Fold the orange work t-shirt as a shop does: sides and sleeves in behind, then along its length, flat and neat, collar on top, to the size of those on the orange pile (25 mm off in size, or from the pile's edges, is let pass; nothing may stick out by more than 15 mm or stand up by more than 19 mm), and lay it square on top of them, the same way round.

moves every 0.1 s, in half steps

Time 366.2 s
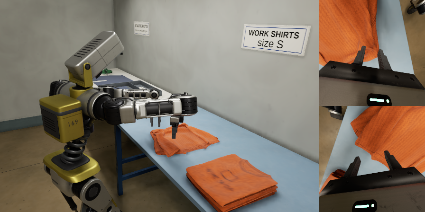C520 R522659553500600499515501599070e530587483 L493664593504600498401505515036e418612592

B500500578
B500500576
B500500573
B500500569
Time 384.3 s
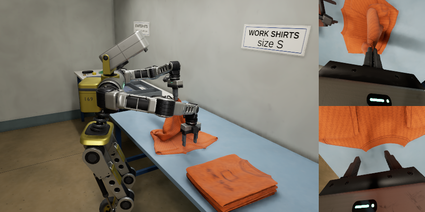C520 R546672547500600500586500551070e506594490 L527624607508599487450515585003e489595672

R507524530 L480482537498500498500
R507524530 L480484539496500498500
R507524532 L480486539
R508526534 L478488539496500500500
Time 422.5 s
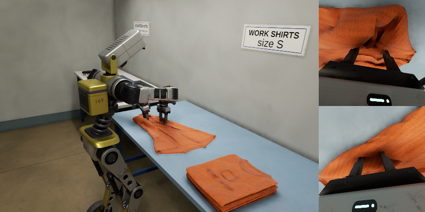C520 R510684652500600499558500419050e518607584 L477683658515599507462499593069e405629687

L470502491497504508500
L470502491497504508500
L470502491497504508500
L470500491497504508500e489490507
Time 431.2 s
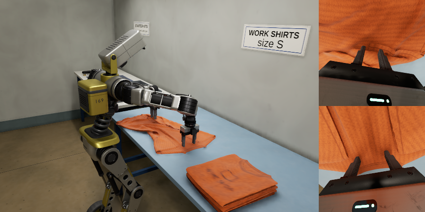C520 R548684567500600500586500551070e533597504 L491676650503600494449507586037e424625683

R500500500
L500500500
R500504500
R500506500
R500508500
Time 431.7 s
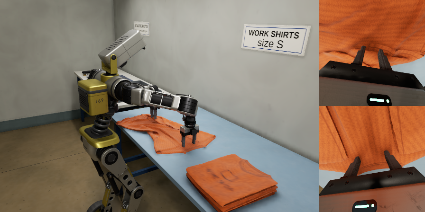C520 R548684567500600500586500551070e533597504 L492676650503600494449507586037e424625683

R500508500
R500508500
hold
hold
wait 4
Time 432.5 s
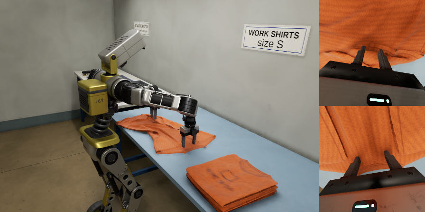C520 R548685567500600500586500551070e533597505 L491676650503600494449507586037e424625683

R500506500 L502506501
L503512499
L503518499
L502520501
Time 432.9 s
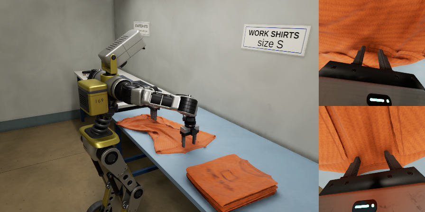C520 R548685567500600500586500551070e533597505 L492678650503600494449507586037e424626683

L503520502
L504518500499502497500
L504516500
L502514501500500500500
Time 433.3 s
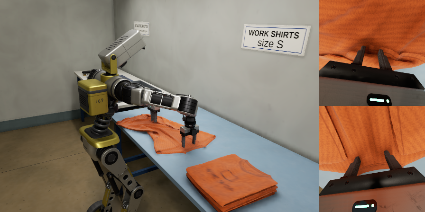C520 R548685567500600500586500551070e533597505 L492682651504600494450507586037e424627682

L502510501
hold
hold
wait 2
L501504498
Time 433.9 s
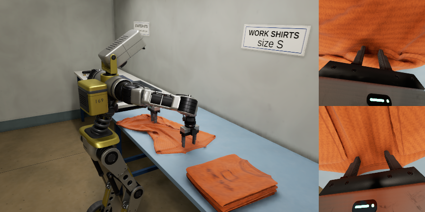C520 R548685567500600500586500551070e533597505 L492683651504600494450507586037e424628682

L501506498
L500506500
L500506500
hold
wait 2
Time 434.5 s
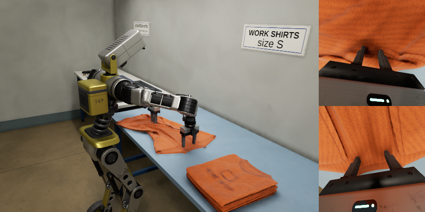C520 R548685567500600500586500551070e533597505 L492684651504600494450507586037e424628682

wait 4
L500506500500500500497
L499504502
L498504503498500499497
L497504505
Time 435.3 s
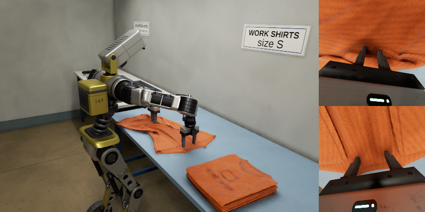C520 R548685567500600500586500551070e533597505 L492684651504600494450507586031e423628682

L497504505499500502497
L499506506
L499506506500500500497
L496504507
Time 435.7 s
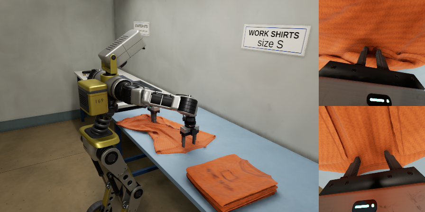C520 R548685567500600500586500551070e533597505 L492684652504600494450507586025e423628682

L496504507500500500497
L496506507
L497506505499500502497
L496506507
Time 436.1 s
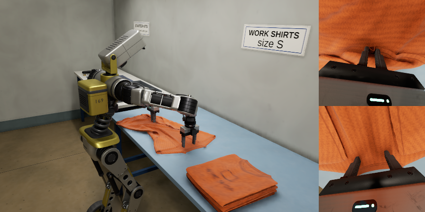C520 R548685567500600500586500551070e533597505 L491684653504600494450507586019e422628683

L496506507500498500497
L496506507
L497506505499500502497
hold
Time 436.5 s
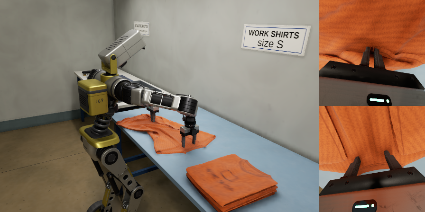C520 R548685567500600500586500551070e533597505 L490684654504600494450507586013e421628683

L499506502500500500497
hold
L500506500499500502497
hold
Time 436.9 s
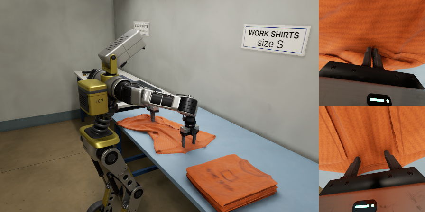C520 R548685567500600500586500551070e533597505 L490684654504600494450507586006e421628683

hold
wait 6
L498496503500502500500
L497490505500506500500
L496484510502508501495
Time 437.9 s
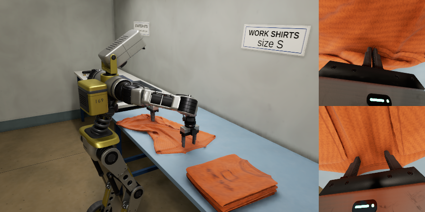C520 R548685567500600500586500551070e533597505 L490683655504600494452507587004e420627684

L496476510502508501500
L495472511502508501500
L496472514502510501500
L495472516502510501500
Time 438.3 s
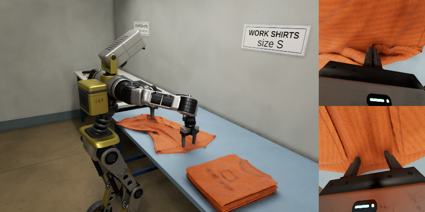C520 R548685567500600500586500551070e533597505 L489677657503600495457506590002e420624685

L494472517502512501500
L494472520502518501500
L496474521500526500500
L495476523500528500500
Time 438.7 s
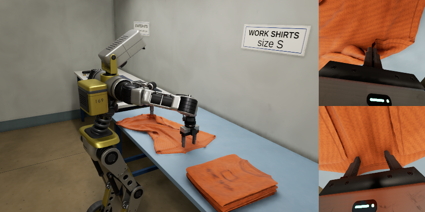C520 R548685567500600500586500551070e533597505 L488671661502600496470505595002e419620687

L494478525503526499500
L495482523503524499500
L496484521502522501500
L497486520502518501500
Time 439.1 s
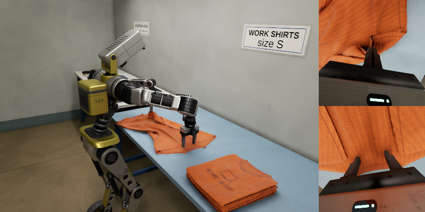C520 R548685567500600500586500551070e533597505 L486667666502600497489504599002e417617689

L498488515500514500500
L499492509500510500500
hold
hold
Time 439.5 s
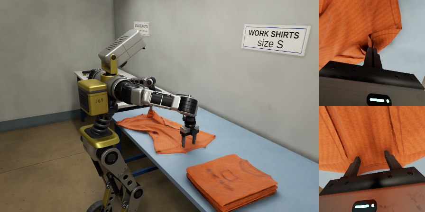C520 R548685567500600500586500551070e533597505 L486665668501600497496503600002e416616690

L500502500
hold
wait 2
L500492514503510499500
L499484528504520498500
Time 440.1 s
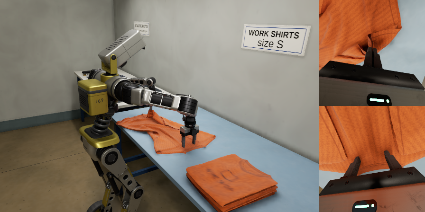C520 R548685567500600500586500551070e533597505 L486664670501600498499502600002e416615690

L500482533505524496500
L501484532505524496500
L504484531507524497500
L504484531506524499500
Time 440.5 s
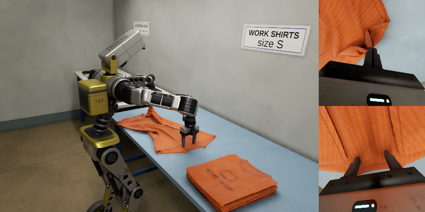C520 R548685567500600500586500551070e533597505 L486661677504600501517498598002e414613692

L504486531506524499500
L504488531505524496500
L507490530505524496500
L508490529505524496500
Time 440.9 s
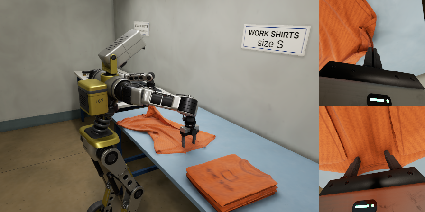C520 R548685567500600500586500551070e533597505 L487658683507600503535494594002e413610692

L509492527507524497500
L511492528506524499500
L511494528506524499500
L512496526505522496500
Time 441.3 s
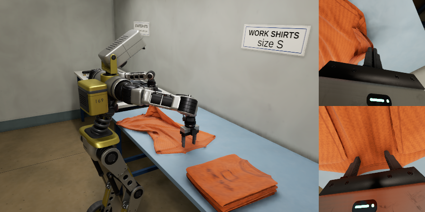C520 R548685567500600500586500551070e533597505 L489656689509599506551490585002e413609693

L513498525505522496500
L514498523507522497500
L517500522508520495500e502492501
L518502523509514494500e499492502
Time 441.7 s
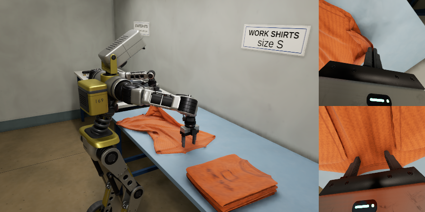C520 R548685567500600500586500551070e533597505 L492656694514599509564485575002e413608693

L518504523510512492500
L518504523510512492500
L520506524507512493500
L523508524507512493500
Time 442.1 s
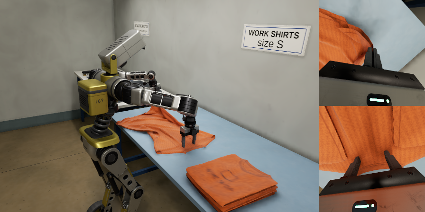C520 R548685567500600500586500551070e533597505 L496656700520597513569476568002e413608693

L525508525510512492500
L525508525510510492500
L526508523510510492500
L526510523510512492500
